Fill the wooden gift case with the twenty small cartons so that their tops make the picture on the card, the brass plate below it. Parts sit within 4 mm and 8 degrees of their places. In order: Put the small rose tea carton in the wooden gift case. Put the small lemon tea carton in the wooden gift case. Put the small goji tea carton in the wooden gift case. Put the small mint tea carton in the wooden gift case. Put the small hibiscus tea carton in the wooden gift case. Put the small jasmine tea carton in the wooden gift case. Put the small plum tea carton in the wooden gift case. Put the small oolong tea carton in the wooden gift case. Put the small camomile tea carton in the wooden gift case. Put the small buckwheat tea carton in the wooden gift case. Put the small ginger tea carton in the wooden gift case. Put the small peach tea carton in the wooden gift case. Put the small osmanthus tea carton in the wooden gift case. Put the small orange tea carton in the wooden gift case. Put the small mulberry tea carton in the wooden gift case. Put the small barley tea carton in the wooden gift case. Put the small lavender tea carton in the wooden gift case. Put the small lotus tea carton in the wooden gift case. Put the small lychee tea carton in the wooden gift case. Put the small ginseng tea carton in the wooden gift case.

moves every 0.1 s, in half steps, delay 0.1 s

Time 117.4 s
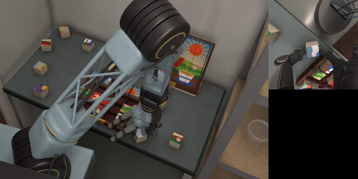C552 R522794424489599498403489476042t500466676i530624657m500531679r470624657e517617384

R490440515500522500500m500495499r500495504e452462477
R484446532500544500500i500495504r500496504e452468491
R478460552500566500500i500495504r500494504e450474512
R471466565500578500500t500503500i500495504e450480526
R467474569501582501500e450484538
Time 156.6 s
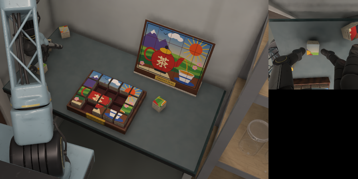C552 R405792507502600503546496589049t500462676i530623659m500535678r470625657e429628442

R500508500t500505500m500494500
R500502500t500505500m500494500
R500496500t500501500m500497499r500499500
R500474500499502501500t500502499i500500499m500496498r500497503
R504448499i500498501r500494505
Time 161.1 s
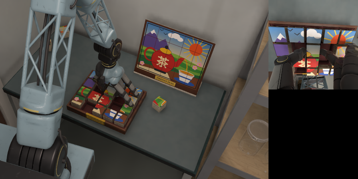C552 R489792472503600499591496460042t500466676i530613667m500531678r470614666e460618431

R500482500t500497500m500503500r500499500
R497464503t500493500i500505497m500507500r500503498
R477458519497506500500i500508494m500507500r500511492
R454464542496512501500i500508494r500508494
R428474564493518501500i500508493r500511491e443506513
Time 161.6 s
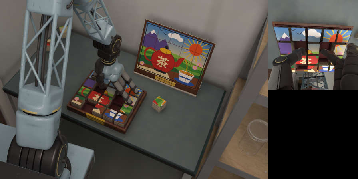C552 R488786473503600498591496458054t500460676i530615665m500537678r470612667e457615428

R414480575493524501500i500505495r500507494
R405486586491528503500i500505496r500507494
R400492592493530504500
R400496592491532506500
R401496591491536506500i500504496
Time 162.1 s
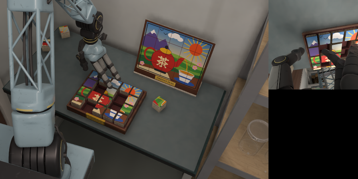C552 R466782493500600491580494440058t500458676i530621660m500539678r470624658e441619435

R400500592491536506500
R400502592491536506500i500503497
R401504591491536508500i500505496
R403506592493536510500
R401508591494534508500i500503497
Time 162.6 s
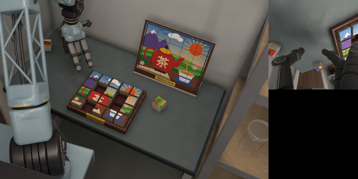C552 R439781516492598484557491418058t500458676i530622659m500539678r470625657e427632446

R403510589494532508500
R406512586497530508500
R413514582498526510500
R426514570500522508500
R443516556500516506500
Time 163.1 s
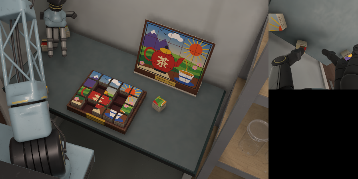C552 R414784538481597482533489406058t500458676i530625656m500539678r470625657e419649457

R470518532501510504500
R490518513
R501512501
R501506499
R501504499
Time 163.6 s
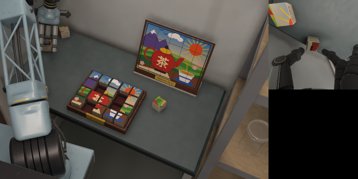C552 R406788546477596483525489404058t500458676i530625656m500539678r470625657e417657462

hold
hold
hold
R501512499t500502500m500498500
R500524497t500505500m500495500
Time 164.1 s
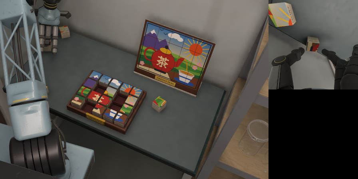C552 R406789546477596483525489404058t500458676i530625656m500539678r470625657e417657462

R500530497m500495500
R500522500t500505500m500495500
R501514499t500505500m500495500
R501508499t500505500m500495500
R500504500t500505500m500495500
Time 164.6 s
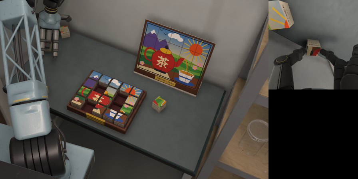C552 R406794545477596483525489404044t500464676i530625656m500532678r470625657e417660463

R500496500t500501500m500499500
R500474500t500502500i500497503m500496499r500498501
R504448496500496500500t500502499i500493506r500496503
R517438475500480500500t500503499m500495498r500496504
R533446451500462500500m500495499r500494505
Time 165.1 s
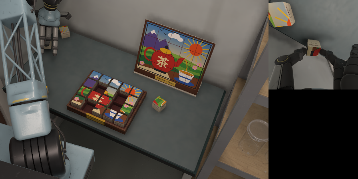C552 R407788545477596483528490404042t500466676i530621660m500531678r470621659e417657462

R548458426500442500500i500495504r500493506
R559464409499428499500i500495504r500495503
R566472396499416499500
R569478391499408499500m500496499r500498501
R571484389499404499500
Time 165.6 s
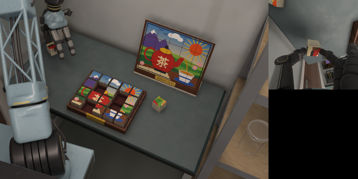C552 R421779523490596474576490436041t500466676i530614666m500531678r470614665e422641452

R572486385497404497500e522432442
R571490384497404497500
R574494384499404499500
R572496382499404499500
R572498382500404497500
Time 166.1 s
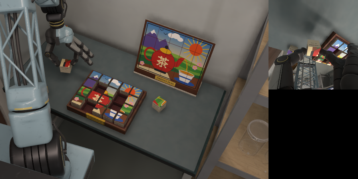C552 R438776497511596475599490507041t500466676i530614666m500531678r470613666e428623437

R572500382500404497500
R572504382499406499500
R571506386499412499500
R566506396499420499500
R555508410499434499500
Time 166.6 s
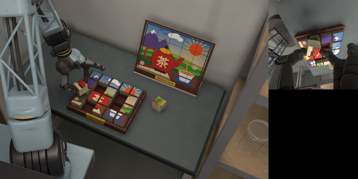C552 R457777468526596493561489578041t500466676i530614666m500531678r470613666e434608418

R543512430499448499500
R525516459499470499500
R509518486
R501514499
R500508503
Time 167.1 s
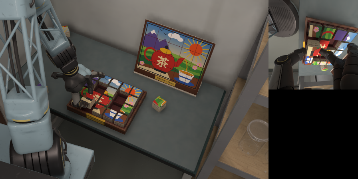C552 R466780454527596503527489596041t500466676i530614666m500531678r470613666e435605412

R500502500
hold
hold
hold
R500512500
R499524499501498501500
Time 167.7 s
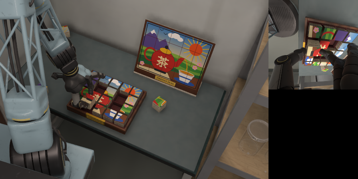C552 R466781454528596502527490596041t500466676i530614666m500531678r470613666e435606413

R499530499
R501528499
R501522499
R500516500
R500508500
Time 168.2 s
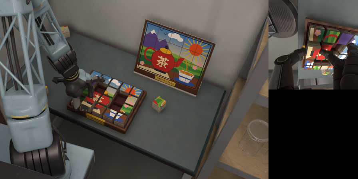C552 R466787454527596503527489596041t500466676i530614666m500531678r470613666e430610421

hold
hold
hold
R500500500t500502500m500497500
R500502500t500501500m500499500
Rt500499500m500501500
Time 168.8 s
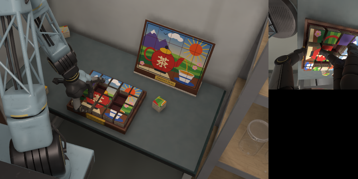C552 R466788454527596503526489596041t500466676i530614666m500531678r470613666e429611422

R500498500
R500496500t500499500m500501500
R500494500t500499500m500501500
R500478500t500497500m500503500
R494464500500496500500t500493500i500503497m500507500r500504497
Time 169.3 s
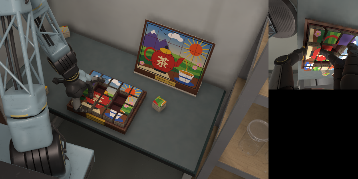C552 R466788454527596503527489596044t500465676i530614666m500532678r470613666e430611421

R470462510499476504500t500494500i500507494r500507495
R442474520497452508500t500496500i500509493r500509493
R419486531497436511500i500507494
R408494534496430513500i500504497r500505496
R406498535493430513500i500502498
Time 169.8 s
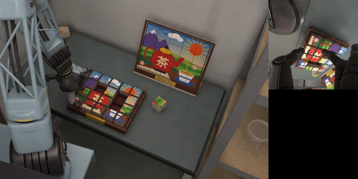C552 R456781457521597509499491600057t500459676i530622659m500539678r470622660e436605412

R410504537490430513500e563508522
R412508536490432513500e570516535
R402512540487426513500i500503497e569528550
R389516544486416511500e563542567
R392520544484420510500e554552576
